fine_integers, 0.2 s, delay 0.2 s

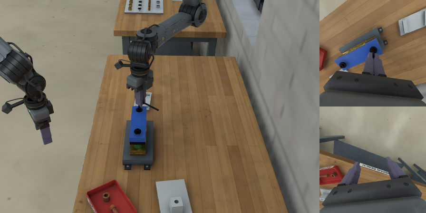R 360 -279 145, 0 0 -100, -92 -40 0, 75. L 253 66 168, 1 0 -100, -69 73 -1, 5. Base. Camera 1295 -42 963, -78 14 -62, 15 99 2
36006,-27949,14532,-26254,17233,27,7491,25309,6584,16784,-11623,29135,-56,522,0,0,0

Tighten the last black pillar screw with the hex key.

36029,-27899,14519,-26250,17230,24,7491,28782,5832,19514,-4303,31057,-79,100,0,3,3
